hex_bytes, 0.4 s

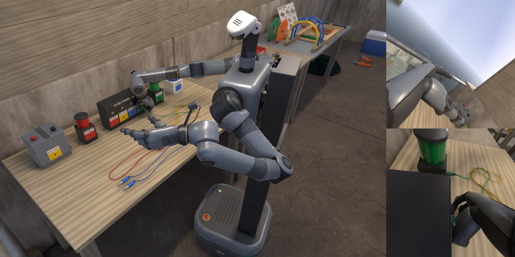R -303 859 1287, -46 88 11, 83 38 41, 9, tips 18 29 108, 26 64 109, 6 44 76, -13 40 67. L -174 495 646, -77 11 63, 64 1 77, 65, tips 17 10 123, 28 -98 125, 6 -44 75, -13 -40 67. Base. Camera 898, 0 61 79, 100 0 0

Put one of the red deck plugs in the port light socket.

6EB9646078D172A7FBCD67FD78E80981286A8018007FD7EB80080080061197AA655586017F27668027BC8028008377FC800800800800800800800800800
